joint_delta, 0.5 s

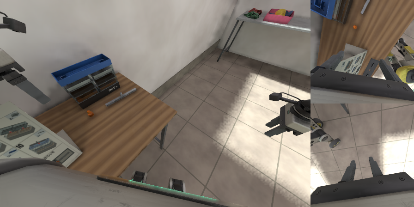R joints 94 81 -111 102 -93 73 -41, 378 -433 100, 0 0 -100, 88 -47 -1, 40. L joints 101 98 -74 128 -74 112 12, 259 391 302, 0 0 -100, -35 -93 0, 106. Torso joints 425. Base. Head 10 52. Camera 114 13 511, 61 11 -79, 17 -99 0

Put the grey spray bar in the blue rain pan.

R500500500500500499499500 L500500501501501501501500 B506501653
